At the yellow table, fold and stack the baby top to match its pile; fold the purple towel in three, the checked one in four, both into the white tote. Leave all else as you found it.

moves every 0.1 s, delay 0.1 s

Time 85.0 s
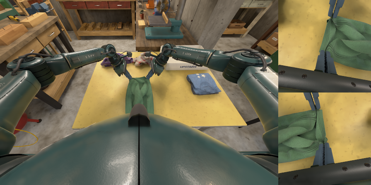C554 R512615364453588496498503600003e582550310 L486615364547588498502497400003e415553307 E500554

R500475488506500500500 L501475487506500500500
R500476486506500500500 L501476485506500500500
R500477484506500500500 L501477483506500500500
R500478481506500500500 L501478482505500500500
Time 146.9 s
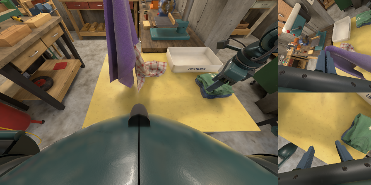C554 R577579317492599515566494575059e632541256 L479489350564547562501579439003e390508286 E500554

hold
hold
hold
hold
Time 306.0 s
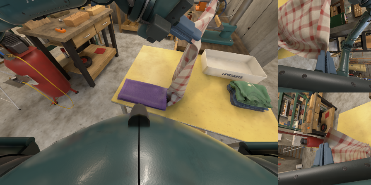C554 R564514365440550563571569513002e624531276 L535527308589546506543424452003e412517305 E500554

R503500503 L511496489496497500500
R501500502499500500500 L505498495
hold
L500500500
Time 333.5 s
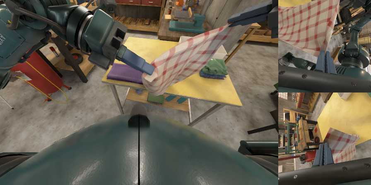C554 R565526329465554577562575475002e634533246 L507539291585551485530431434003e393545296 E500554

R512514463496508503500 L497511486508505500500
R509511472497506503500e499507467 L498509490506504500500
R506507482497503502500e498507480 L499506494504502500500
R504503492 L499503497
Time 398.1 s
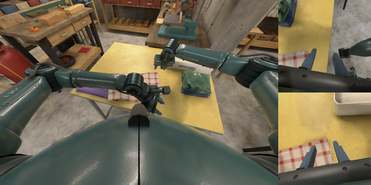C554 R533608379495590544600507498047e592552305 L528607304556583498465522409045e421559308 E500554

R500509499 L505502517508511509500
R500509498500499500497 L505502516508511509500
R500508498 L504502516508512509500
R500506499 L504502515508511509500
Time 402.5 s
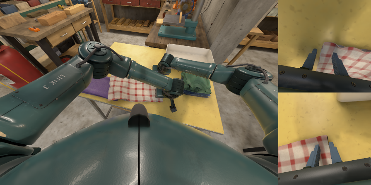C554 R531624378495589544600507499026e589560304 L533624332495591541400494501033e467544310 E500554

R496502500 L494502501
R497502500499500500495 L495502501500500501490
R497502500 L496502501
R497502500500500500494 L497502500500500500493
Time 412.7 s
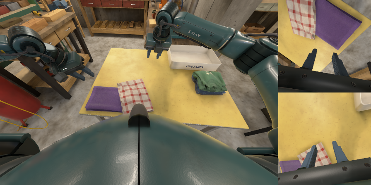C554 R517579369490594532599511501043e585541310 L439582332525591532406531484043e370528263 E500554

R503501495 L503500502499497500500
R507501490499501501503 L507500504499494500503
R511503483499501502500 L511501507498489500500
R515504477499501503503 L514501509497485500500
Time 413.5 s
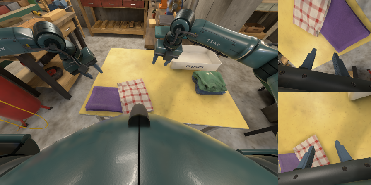C554 R527581353485594530599516498056e601544301 L448583339514594531417528451046e379523279 E500554

R516504473498502502500 L515504510497483500500
R516504474498501502503 L515504510496484500500e521492523
R516503474498501503500 L514504510496484500500e522492522
R517503473498501503504 L514505510497483500500e521495520
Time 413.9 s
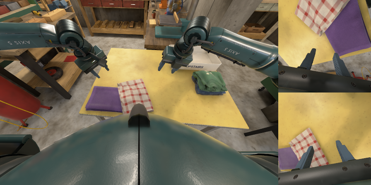C554 R534583342482594528598520495062e611545292 L455585343506596528432525431049e388520289 E500554

R517504473498501503500 L514506509497483500500
R516504474498501503503 L514506509496484500503
R516504474498501502500 L514507510496484500500
R515503475498501502500 L514507510497484500503
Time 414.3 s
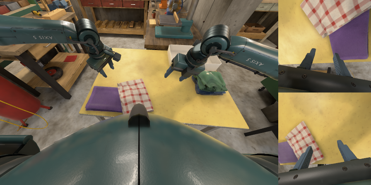C554 R541584331479594527597524493069e618546284 L460587347500597524450521416052e395519295 E500554

R512502480498501502500 L514508509497484501500
R508502487499501502500 L514509509497484501500
R504501494 L513509509497484500500
L513509509497484500500
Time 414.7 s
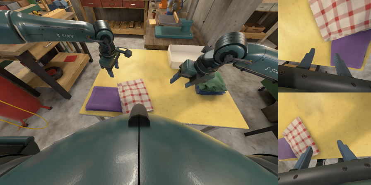C554 R546585324476594525596527492069e624545275 L466591351494598519472516405053e405520303 E500554

L513510509496484500500
L514511509496483500503
L514511509496484500500
L514513509495485501500
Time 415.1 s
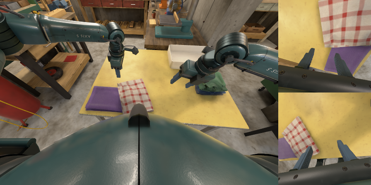C554 R546585324476594525596527492069e625545274 L472595355490599511497510401056e415523308 E500554

L514523509492486501500
L515532510490487500500
L514538509490488500500
L511538506490489500500
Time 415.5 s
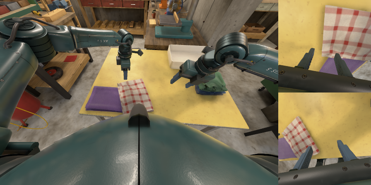C554 R546585324476594525596526492069e625545274 L479606359489599495518497402056e428532313 E500554

L506532503493492500500
L502526501497496500500
L500521500499499500500
L499517500
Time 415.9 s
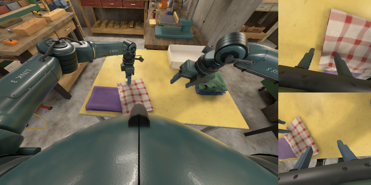C554 R546585324476594525596526492069e625545274 L481620360490598484528488405056e439543314 E500554

L500512500
L500507501
hold
hold
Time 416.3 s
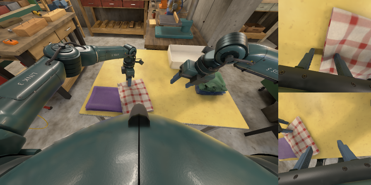C554 R546585324476594525596527492069e625545275 L481624360490598484527488405055e441547314 E500554

hold
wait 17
L500502499500500500495
L500503497500500500489
L501502495
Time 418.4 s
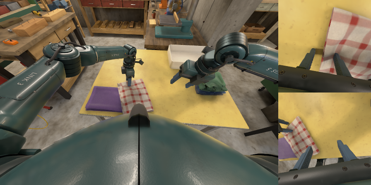C554 R546585324476594525596527492069e625545274 L481624360490598485528489405045e440547314 E500554

L501502494499500500493
L501502495
L501502495499500500493
L502502494
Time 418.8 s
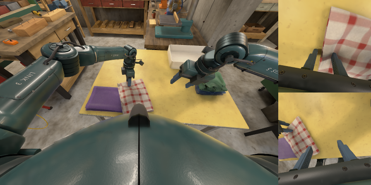C554 R546585324476594525596527492069e625545274 L482624359490598485528489405035e440546314 E500554

L502502494499500500493
L502502494
L501502495499500499490
L501502495499500499490
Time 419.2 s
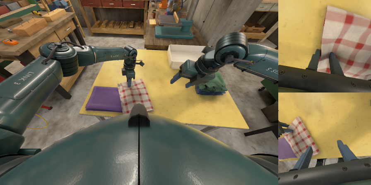C554 R546585324476594525596527492069e625545274 L482624357490598485528489405022e439546314 E500554

L501502496499500500493
L501502497
L501503496500500500494e499496500
L501503495500500500493
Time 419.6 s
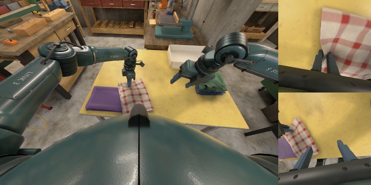C554 R546585324476594525596527492069e625545275 L483624356490598485528488405010e438546314 E500554

L501503496
L500503498
hold
hold
L500500499501500500500
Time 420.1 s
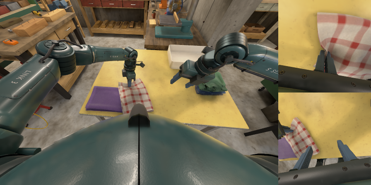C554 R546586324476594525596527492069e625545275 L483624354490598485528488405004e437545314 E500554

L500496499503500501500
L500488499505500502500
L501481498507500502500
L501479497508500502500
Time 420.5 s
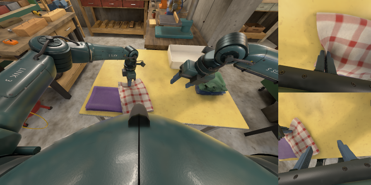C554 R546586324476594525596527492069e625545274 L483621354488599490528494404004e436542314 E500554

L502477496508500502500
L502476494509500503500
L502476492509500503500
L503474490509500502500
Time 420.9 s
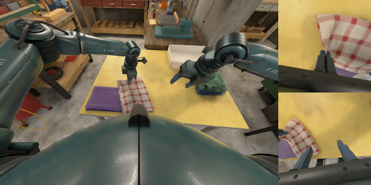C554 R546585324476594525596527492069e625545274 L484611351484599504528508404004e432533313 E500554

L503474490508500502500
L503479491506500502500
L502486493504500502500
L501493497
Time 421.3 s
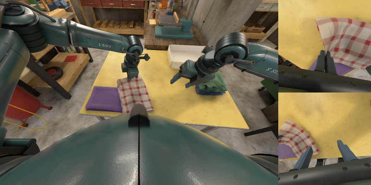C554 R546586324476594525596527492069e625545274 L485601347481597515527520406004e429524312 E500554

hold
hold
hold
L502492495501501500500
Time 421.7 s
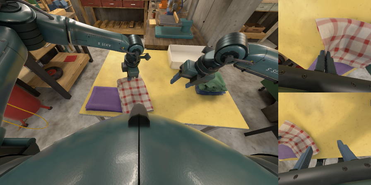C554 R546586324476594525596527492069e625545274 L485600347481597516527521406004e429522312 E500554

L504483490
L506472483502502501500
L508465477502503502500
L508462474502503502500
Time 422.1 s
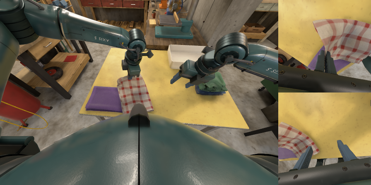C554 R546586324476594525596527492069e625545274 L488589340480596519524524406004e429515310 E500554

L509464474502504502500
L510465473500509501500e502476491
L511465472498514501500
L510467473497516502500
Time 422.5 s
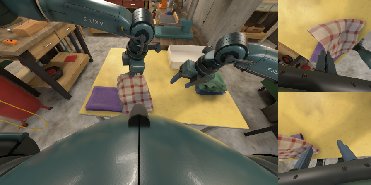C554 R546585324476594525596527492069e625545274 L492573327481596522511525404004e429505306 E500554

L509472476497516502500
L506481483497516502500
L502489489497516502500
L500493493498516501500
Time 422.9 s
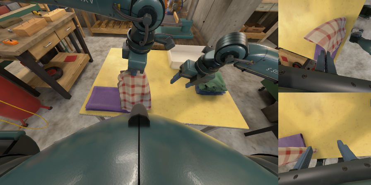C554 R546585324476594525596527492069e625545274 L494565320483596523489521403004e429501304 E500554

L500495495499516501500
L501496496499516501500
L501497497499516501500
L500497497499516501500
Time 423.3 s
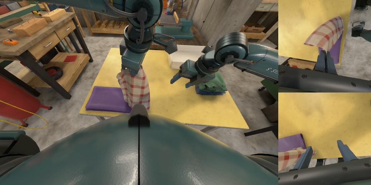C554 R546585324476594525596527492069e625545274 L495563318487596525465519408004e427501304 E500554

L500497497499516502500
L501498498499516502500
L501499498499516501500
L501499498499516501500
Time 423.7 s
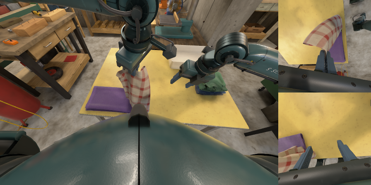C554 R546585324476594525596527492069e625545274 L495562316491596526444516419004e425502304 E500554

L500499499499516501500
L500500500499516501500e495501499
L501500500499516502500
L501499500500516502500
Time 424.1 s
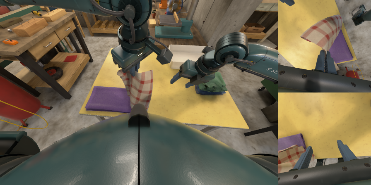C554 R546586324476594525596527492069e625545274 L495561316496596526423513438004e422503304 E500554

L500500500500516501500
L500500500500516501500
L500500500500516501500
L500500500499516501500
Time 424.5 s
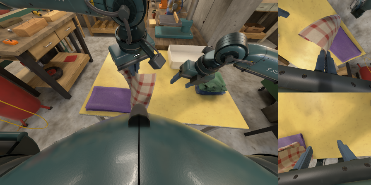C554 R546586324476594525596527492069e625545274 L495561316500596526410512458004e419505304 E500554

L500500500499516502500
L500500500500516502500
L500500500500516501500
L499500500500516501500
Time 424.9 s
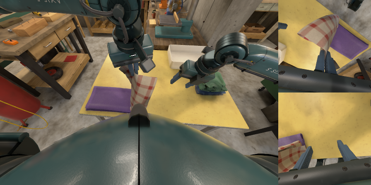C554 R546586324476594525596527492069e625545274 L495561316504597525403509479004e418507304 E500554

L499500500500516501500
L500500500500516501500
L500500500500517502500
L499500500500516502500
